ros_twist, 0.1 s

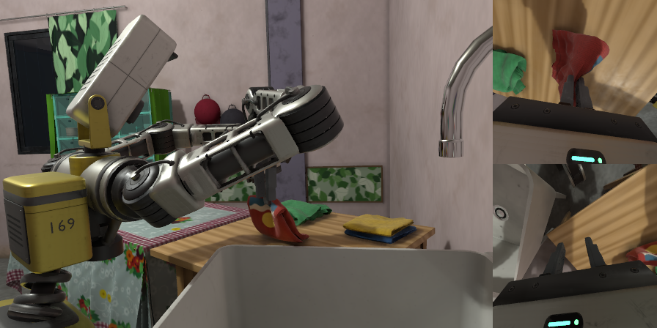R 333 -217 222, 0 -1 -100, 28 96 -1, 39. L 559 -10 142, 20 1 -98, -98 -5 -20, 6. Base. Camera -309 -838 400, 68 72 -12, 72 -69 -5

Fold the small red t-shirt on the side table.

right_twist: {linear: {x: 0.000, y: 0.000, z: 0.000}, angular: {x: 0.00, y: 0.00, z: 0.00}}
right_gripper: {position: 0.039}
left_twist: {linear: {x: 0.019, y: 0.000, z: 0.065}, angular: {x: 0.00, y: 0.00, z: 0.00}}
left_gripper: {position: 0.007}
cmd_vel: {linear: {x: 0.000, y: 0.000}, angular: {z: 0.00}}
